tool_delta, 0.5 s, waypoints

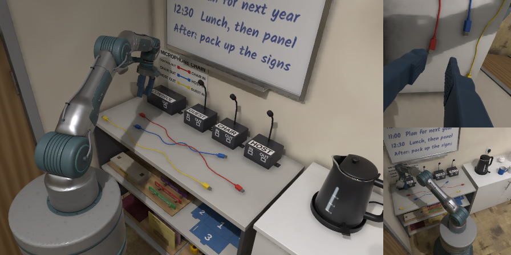R -227 771 1374, -21 96 -20, -69 -29 -66, 32. Base. Camera 1663, 2 57 82, 100 -3 0

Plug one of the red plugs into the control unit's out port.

R501477574 B500500500
